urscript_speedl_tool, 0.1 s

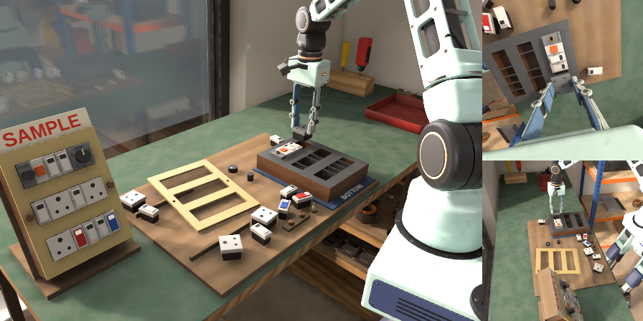R 182 483 1086, 0 100 0, -71 0 70, 43. Base. Camera 611, 1 49 87, 100 -2 0

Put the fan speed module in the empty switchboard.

speedl(in_tool([0.000, 0.000, 0.012, 0.00, 0.00, 0.00]), a=5)
rq_move(190)
set_base([0.000, 0.000, 0.00])
